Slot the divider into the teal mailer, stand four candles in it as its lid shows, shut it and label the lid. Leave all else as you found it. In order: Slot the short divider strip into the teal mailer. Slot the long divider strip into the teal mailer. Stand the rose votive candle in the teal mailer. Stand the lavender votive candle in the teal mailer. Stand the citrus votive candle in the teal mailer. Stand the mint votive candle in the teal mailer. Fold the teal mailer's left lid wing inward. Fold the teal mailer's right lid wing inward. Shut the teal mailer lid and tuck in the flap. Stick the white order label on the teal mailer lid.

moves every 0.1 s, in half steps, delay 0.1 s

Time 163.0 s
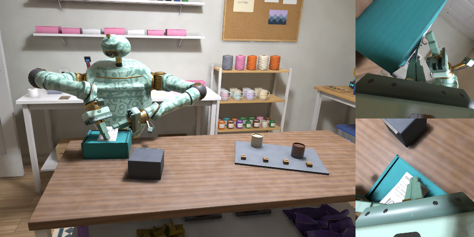C518 R429612516541586470442500418000e342559562 L430609540419522446502409459000e530581611

L501502496500502502509
hold
hold
L501504496
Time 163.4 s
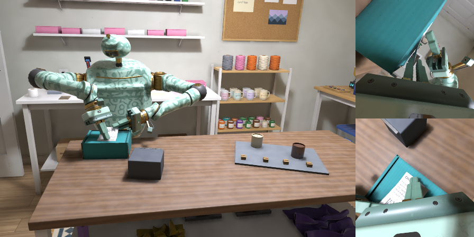C518 R429612516541586470442499418000e342559562 L430609541418521447503409460009e530582612

L502504498
L503504505
L507504514
L512506527
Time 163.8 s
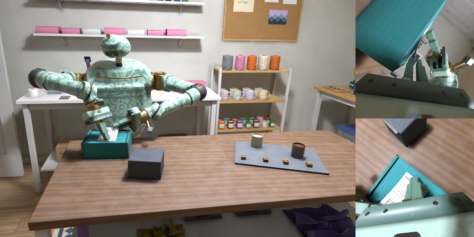C518 R429612516541586470442499418000e342559562 L430609542418521447503409460009e531582612

L514510538500500500491
L515514544
L514524540
L510534529
